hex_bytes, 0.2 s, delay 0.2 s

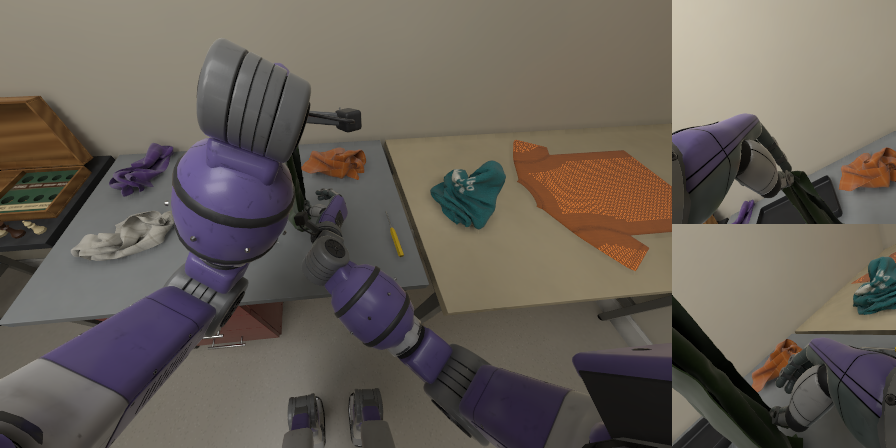R -56 440 387, -58 42 70, 77 0 64, 25, tips 15 27 124, 23 67 125, 7 67 125, -10 40 66. L -87 215 359, -10 88 46, 20 47 -86, 0, tips 15 -41 123, 18 -53 124, 7 -45 63, -10 -43 56. Base. Head -5 55. Camera 1342, 0 82 57, 100 0 0

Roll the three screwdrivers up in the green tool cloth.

80D7BF812800800800BAE800800800800800800800800800800800800800800800800800800FFF800800800800800800800800800800800800800800800800800
